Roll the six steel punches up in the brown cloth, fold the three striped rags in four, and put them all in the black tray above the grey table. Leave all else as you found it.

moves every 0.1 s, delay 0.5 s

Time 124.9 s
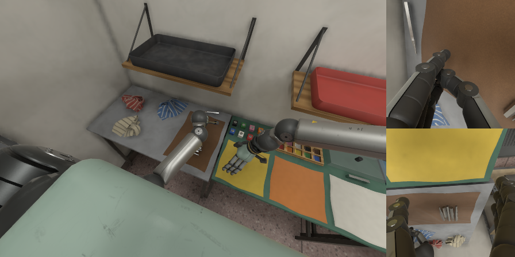C555 R548664320469594513461500408126t500425645i523574647m500574647r477574647e618554271 L513675384511584552483554417000t500481640i523491655m500468658r477491655e462635279 E523554

L513504530t500488491m500509498
L510504525501499500500m500507498
L507504520
L506504517t500489491m500509498
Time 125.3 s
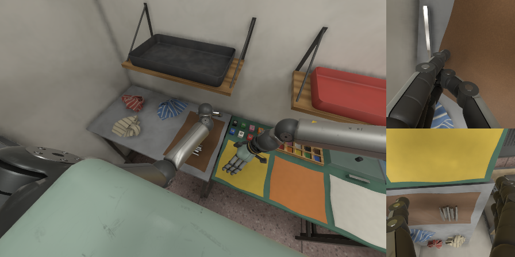C555 R548664320469594513461500408126t500425645i523574647m500574647r477574647e618554271 L519677400508584554487555417000t500482641i523491655m500467658r477491655e472627291 E523554

L506504516t500490491m500513498
L505503513t500492493m500512499
Lt500492492m500510500
L500499500500500499500t500491492
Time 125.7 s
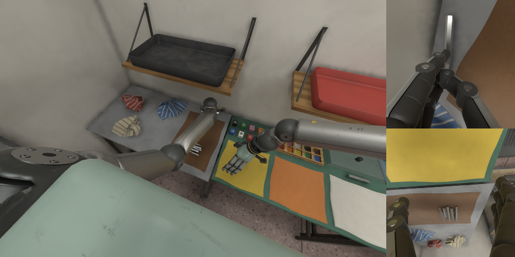C555 R548664320469594513461500408126t500425645i523574647m500574647r477574647e618554271 L524680412507583556488556418000t500478638i523491655m500468657r477491655e479618301 E523554

L499498498t500493493m500510500
Lt500492492m500512499
Lm500510500
Lm500512499
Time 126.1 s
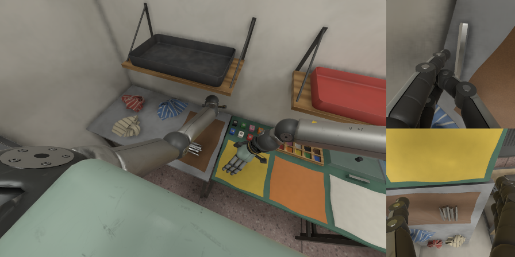C555 R548664319469594513461500408126t500425645i523574647m500574647r477574647e618554271 L527681417507583556488556418000t500477637i523491655m500468656r477491655e482612308 E523554

Lt500489490m500510500
Lt500492493m500511499
L498498498m500510499
Lt500491493m500511499
hold
Lt500493494
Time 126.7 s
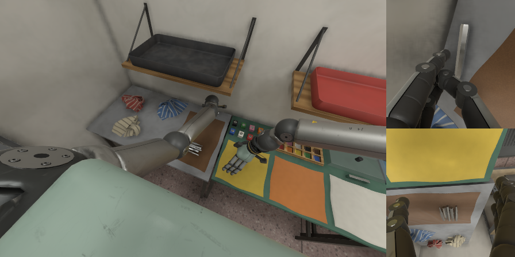C555 R548664320469594513461500408126t500425645i523574647m500574647r477574647e618554271 L527681417507583556489556418000t500477637i523491655m500468657r477491655e481612308 E523554

Lt500492492m500512499
L501502500t500493493m500510500
L503505501t500491491
L502506501t500493493m500512499
L500506500m500512499
L499507498t500492493m500511499
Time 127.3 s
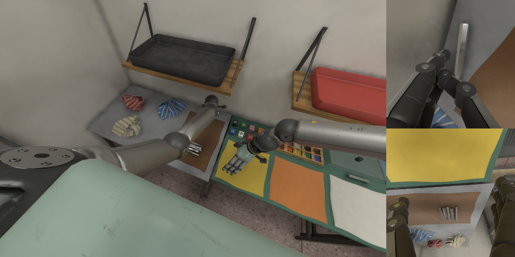C555 R548664320469594513461500408126t500425645i523574647m500574647r477574647e618554271 L527681417507583556489556418000t500476637i523491655m500468656r477491655e481612307 E523554

L499506498t500493494m500511499
Lm500510499
L499500499t500492493
Lt500491492m500512499
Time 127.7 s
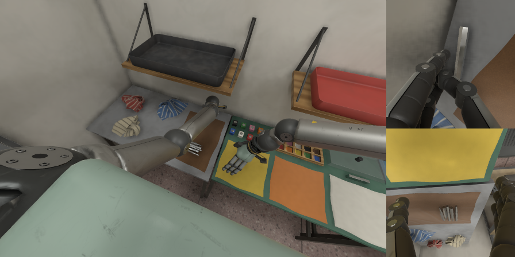C555 R548664320469594513461500408126t500425645i523574647m500574647r477574647e618554271 L528684418507583556489556418000t500477637i523491655m500468657r477491655e483609310 E523554

Lm500510499
Lt500493494m500510500
L498498495500502500500t500493493m500512499
L496498492500504500500t500491492m500511500
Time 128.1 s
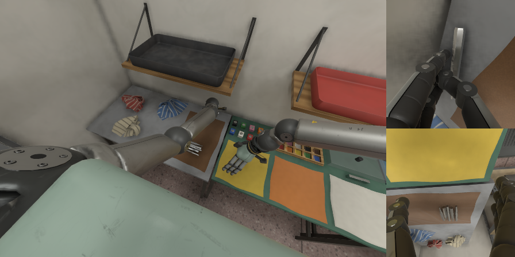C555 R548664319469594513461500408126t500425645i523574647m500574647r477574647e618554271 L528686418507583556489556418000t500477637i523491655m500468656r477491655e483608311 E523554

L495499490500506500500m500512499
L495499490500506500500t500493494m500510499
L495499491500506500500m500512499
L495499491500506500500t500491493m500510499
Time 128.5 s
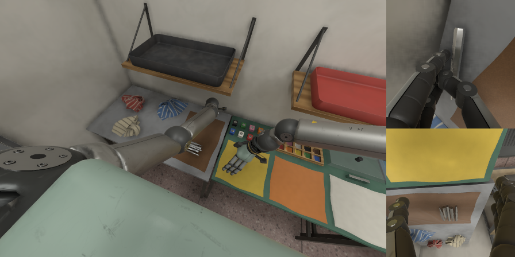C555 R548664320469594513461500408126t500425645i523574647m500574647r477574647e618554271 L528686417508583556488556418000t500477637i523491655m500468657r477491655e482609310 E523554

L496499491500505500500m500512498
L496498491500504500500m500510499
L496498492500504500500t500494494m500511499
L496499492500503500500t500493493m500511500
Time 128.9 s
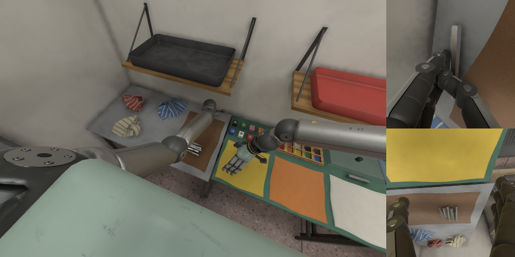C555 R548664320469594513461500408126t500425645i523574647m500574647r477574647e618554271 L526686414513583555481556419000t500477637i523490655m500468656r477491655e478617304 E523554

L497498493m500511500
L497498493500502500500t500494494
L497498493500502500500m500511499
L496499493500502500500t500492493
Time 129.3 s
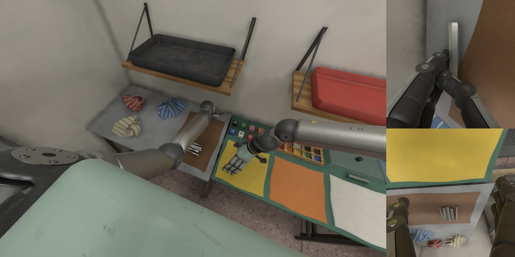C555 R548664320469594513461500408126t500425645i523574647m500574647r477574647e618554271 L525686410516583553475556421000t500475636i523490655m500467656r477491655e475621300 E523554

L496499493m500512498
L496499492t500493495m500510499
L496499491t500493495
L496498492500501500500t500492494
